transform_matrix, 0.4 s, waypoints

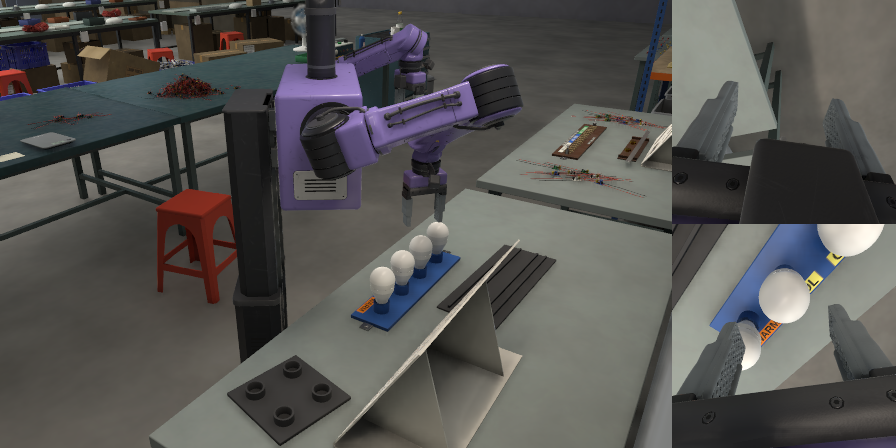R 294 29 174, 1 1 -100, -97 -25 -1, 72. L 309 470 327, 0 0 -100, -50 87 0, 76. Base. Camera 62 -1239 770, 1 90 -43, 100 -2 -1
right matrix: 0.245 -0.969 0.006 0.294 -0.969 -0.245 0.006 0.029 -0.005 -0.007 -1.000 0.174; gripper: 0.072
left matrix: -0.868 -0.496 0.001 0.309 -0.496 0.868 0.000 0.470 -0.001 0.000 -1.000 0.327; gripper: 0.076
base: 0.000 0.000 0.000

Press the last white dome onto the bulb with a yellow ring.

right matrix: 0.238 -0.971 0.003 0.294 -0.971 -0.238 0.000 0.029 0.001 -0.003 -1.000 0.241; gripper: 0.075
left matrix: -0.869 -0.496 0.001 0.309 -0.496 0.869 0.000 0.470 -0.001 0.000 -1.000 0.327
base: 0.001 0.000 0.001
